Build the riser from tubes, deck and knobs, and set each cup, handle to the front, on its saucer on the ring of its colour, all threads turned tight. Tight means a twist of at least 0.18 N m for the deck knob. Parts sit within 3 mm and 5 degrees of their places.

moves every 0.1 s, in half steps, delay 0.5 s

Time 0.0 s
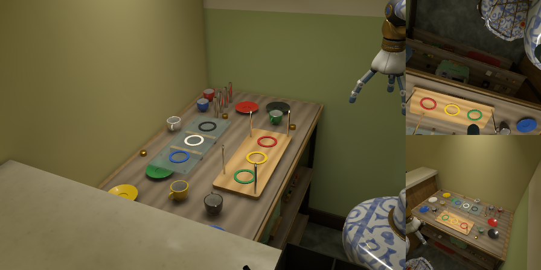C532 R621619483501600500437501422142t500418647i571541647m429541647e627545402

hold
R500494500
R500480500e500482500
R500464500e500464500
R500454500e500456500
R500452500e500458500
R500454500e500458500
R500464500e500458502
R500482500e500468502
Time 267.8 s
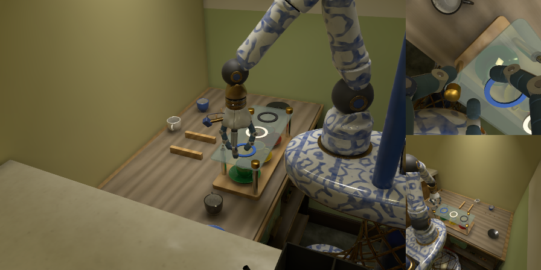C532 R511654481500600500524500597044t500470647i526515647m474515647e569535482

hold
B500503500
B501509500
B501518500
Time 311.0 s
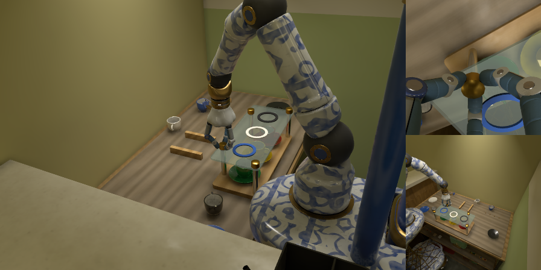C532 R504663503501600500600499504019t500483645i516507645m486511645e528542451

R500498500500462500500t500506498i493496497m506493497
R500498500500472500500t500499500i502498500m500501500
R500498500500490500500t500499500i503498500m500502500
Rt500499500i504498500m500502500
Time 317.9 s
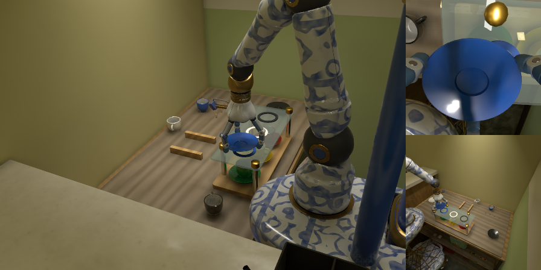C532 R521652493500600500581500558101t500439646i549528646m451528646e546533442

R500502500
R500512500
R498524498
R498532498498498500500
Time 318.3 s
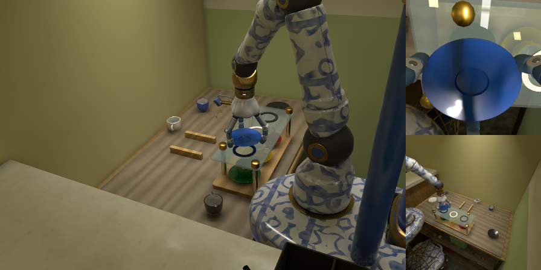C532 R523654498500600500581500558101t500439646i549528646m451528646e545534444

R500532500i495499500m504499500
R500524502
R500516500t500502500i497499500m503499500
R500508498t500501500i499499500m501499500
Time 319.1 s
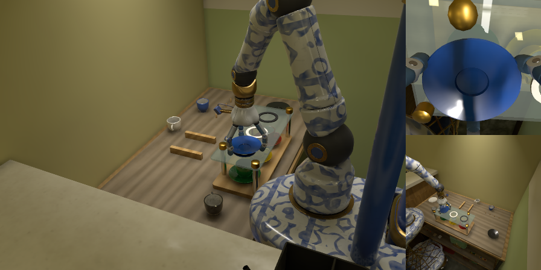C532 R522662498500600499581500559101t500439646i549529646m451529646e540537449

Rt500495500i506503500m494504500
Rt500494500i508505500m492505500
Rt500496500
hold
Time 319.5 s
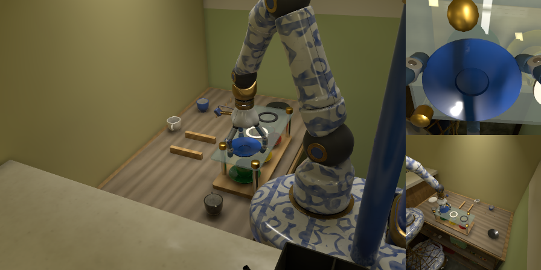C532 R522663497500600499581500559104t500437646i551529646m449529646e540537449

hold
hold
hold
hold
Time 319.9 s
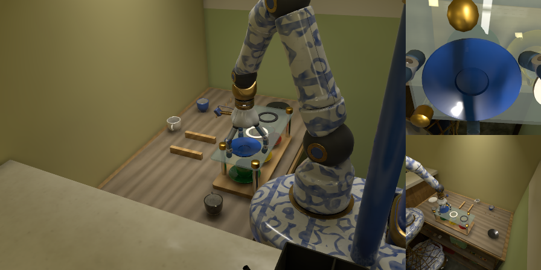C532 R522662497500600499581500559119t500431646i558533647m442533647e540537449

Rt500501500
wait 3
R498482500
R494464496t500498500i502501500m498501500
R478460484500502500500
R458466472t500498500m498501500
R434478456500504500500
R418490445500506500500
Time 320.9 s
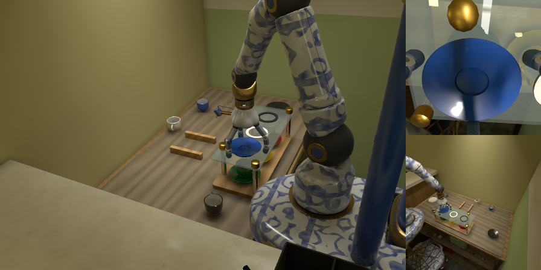C532 R522661497500600499581500559120t500432646i559534646m441534646e541536448

R412500439498506500500
R412508439498506500500
R414512441500508500500
R414518439500506502500
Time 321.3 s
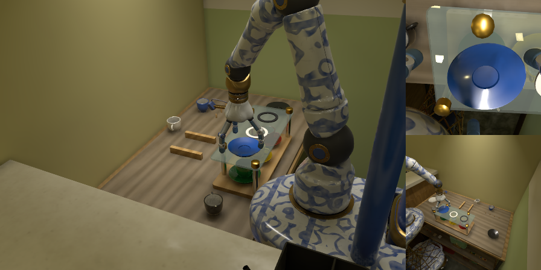C532 R513654491500600500582500557124t500430646i561535647m439535647e543534441

R412520441500506502500
R414522441500506502500
R416526441500506502500
R416530441500506502500
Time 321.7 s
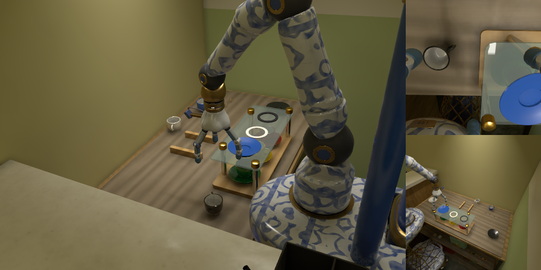C532 R494655478501600500585499553124t500430646i561535647m439535647e536536438

R416534443500506502500
R416536443500506502500
R418540445500508502500
R422544447500508502500
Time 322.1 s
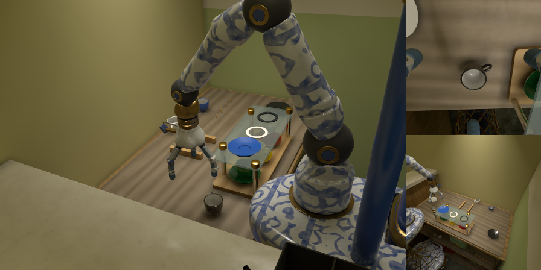C532 R475660466501600500587499549124t500430646i561535647m439535647e524540435

R428552451
R438556458500504502500e446552490
R458550472
R478540488
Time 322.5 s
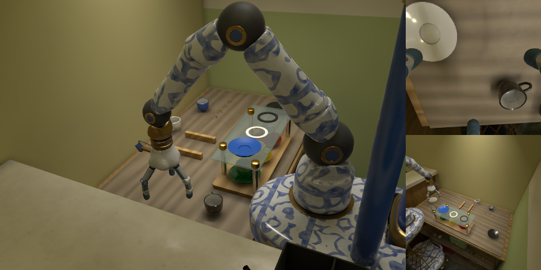C532 R457668453501600501590499544124t500430646i561535647m439535647e510548430

R492522496
hold
hold
hold
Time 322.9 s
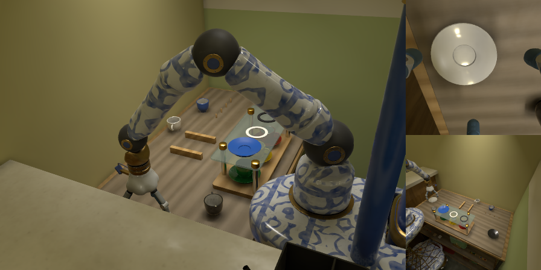C532 R444680444501600501591499541124t500430646i561535647m439535647e499559427

R500500500
hold
R500508500
R500522502
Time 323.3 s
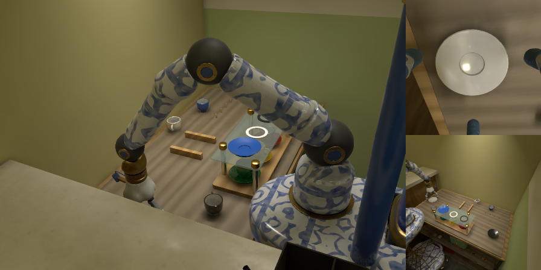C532 R442682443500600501591500542124t500430646i561535647m439535647e497561427

R500538502
R500548500
R500544500t500507500i495497500m505497500
R500532500t500513500i490494500m510494500
R502520500i489494500m511494500
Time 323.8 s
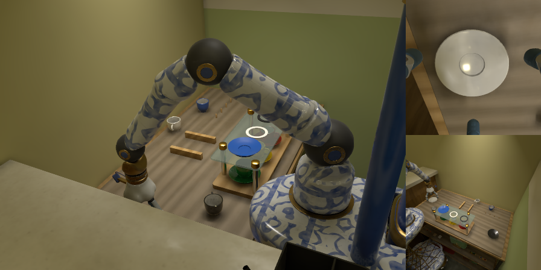C532 R442685443500600501591500542124t500430646i561535647m439535647e496563427

Rt500508500i489494500m511494500
R502502500t500495500i499499500m501499500
Rt500494501i500500501m500500501
hold
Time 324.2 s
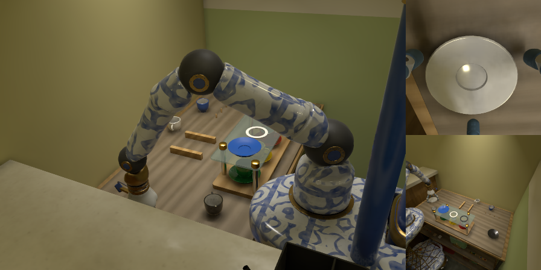C532 R442694444500600501591500542114t500436647i557533647m443533647e492568428

Rt500503500i495498500m505498500
hold
Rt500507499i499499499m501499499
Rt500502500
Rt500503500i496498500m504498500
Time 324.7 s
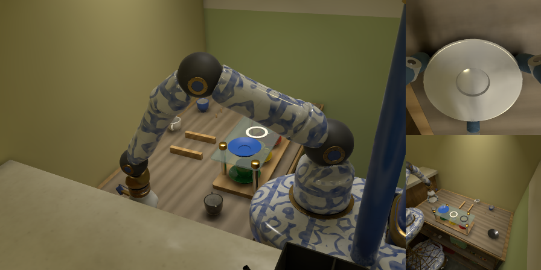C532 R442695444500600501591500542106t500435647i551529647m449530647e491569428

hold
Rt500503500i495497500m505497500
R500498500t500504500
hold
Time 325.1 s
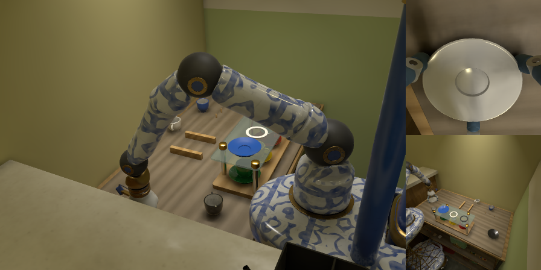C532 R442695444500600501591500542101t500440647i550529646m450529646e491569428

hold
R502478500
R506454504
R522432518
R538420534
R554422546
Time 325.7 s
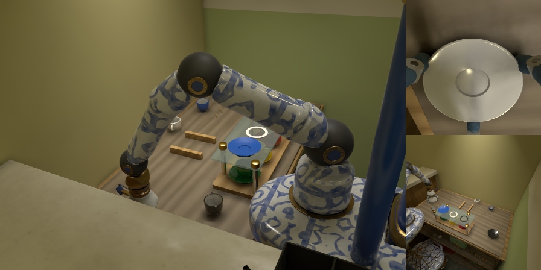C532 R442695444500600501591500542099t500440647i549528646m451528646e491569428

R564430554500502498500t500503500i496498500m504499500
R570440560
R574446565
R576452565500502498500
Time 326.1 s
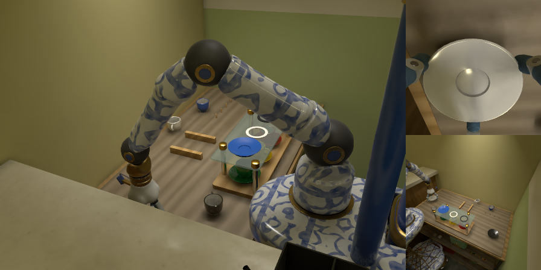C532 R447682447499600501591500542099t500440647i549528646m451528646e499559429

R578456567
R580460569500502500500
R580462569
R580466571500502498500
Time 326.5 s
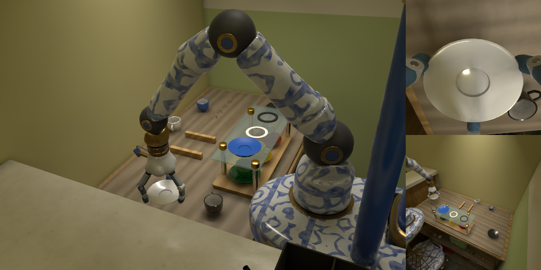C532 R462668460499600501591500541100t500440647i549528646m451529646e513547434

R580468571
R582472569500502498500
R582472571
R582476571500502498500i495499500
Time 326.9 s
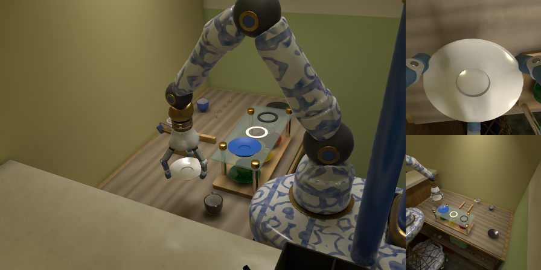C532 R479659474499600500592501539100t500440647i549529646m451529646e526540438

R582480571
R582482571502502498500
R582484571
R582488571500502500500
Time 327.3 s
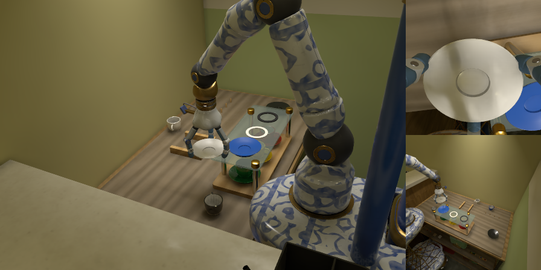C532 R497653490499600500592501538100t500440647i549529646m451529646e535536441

R583494573
R582504571502502498500
R574514563
R552524544
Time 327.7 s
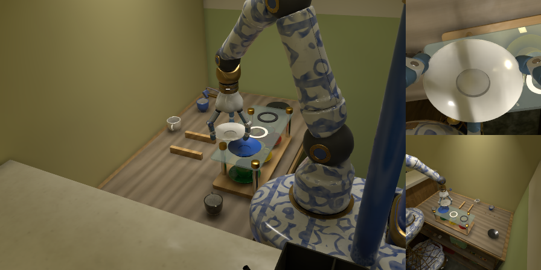C532 R515649505500600501593500537100t500440646i549529646m451529646e540536446

R530528526
R512518510
hold
hold
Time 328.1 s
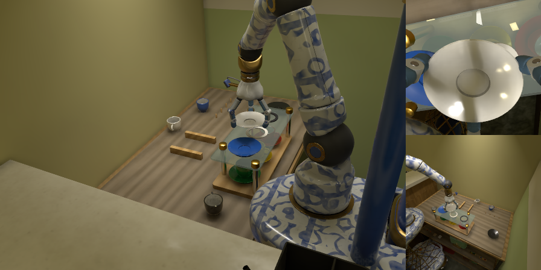C532 R533650520500600500593500536100t500440646i549529646m451529646e542539455

R500498500
R500502500
R498512500498502502500
R496524500e502508518
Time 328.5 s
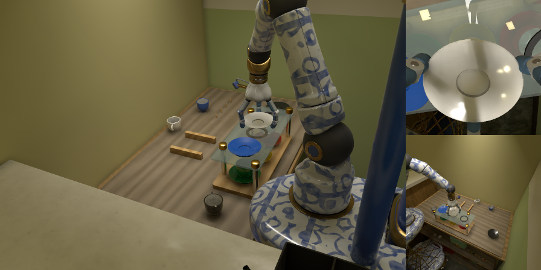C532 R537654523501600500593499536100t500440646i549529646m451529646e541541459

R496530500498500502500
R498532500
R498526498
R500518500t500502500i497498500m503499500
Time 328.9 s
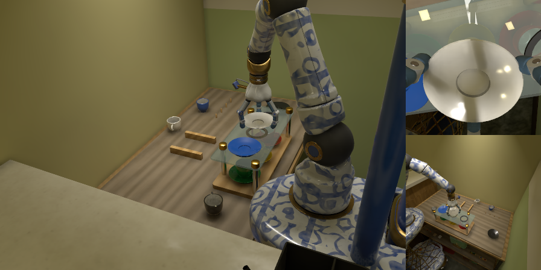C532 R537655523500600500594500535100t500440646i549529646m451529646e541541460

Rt500501500i499499500m501500500
Rt500499500i501500500m499500500
Rt500498500i501501500m499501500
Rt500498500i502501500m498501500
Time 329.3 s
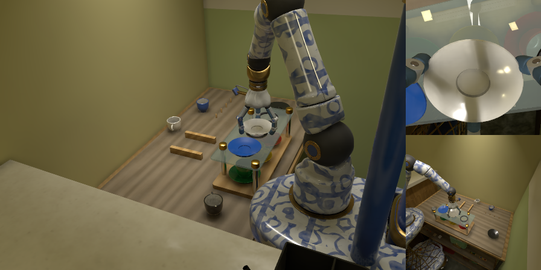C532 R536662523499600499594501535100t500440646i549529646m451529646e540543464

Rt500497500i502502500m498501500
Rt500495500i506503500m494503500
Rt500492500i509505500m492504500
Rt500495500i507503500
hold
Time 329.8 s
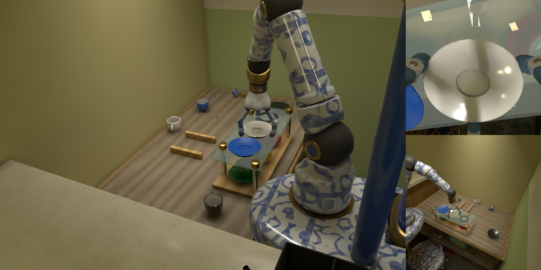C532 R536663523499600499593501535102t500439646i550530646m450530646e540544465

Ri502500500m498501500
hold
hold
hold
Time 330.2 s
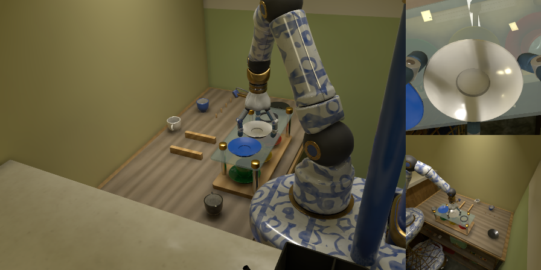C532 R536663523499600499593501535116t500432647i557534646m444533646e540544465

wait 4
R500478498
R496456496t500498500i502501500m498501500
R484442488
R468442478
R446464462
R434490452498500500500
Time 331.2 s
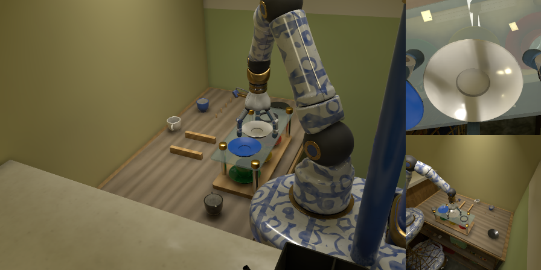C532 R536662523499600499594501535121t500432647i559534646m441534646e540543464

R442508458
R460514472
R480510484
hold
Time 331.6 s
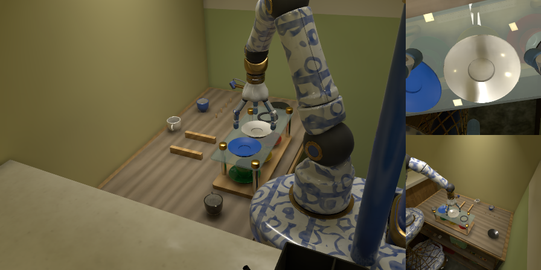C532 R531650520499600500594501535125t500430647i561535647m439535646e542538454

hold
hold
B500499500
B500495500
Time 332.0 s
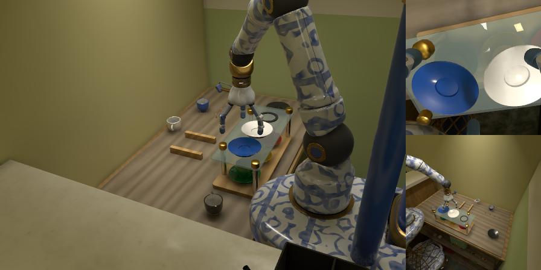C532 R520652511499600499594501535125t500430647i561535647m439535646e539538452

B500490500
B500485500
B499480500
B499475500
B499470499
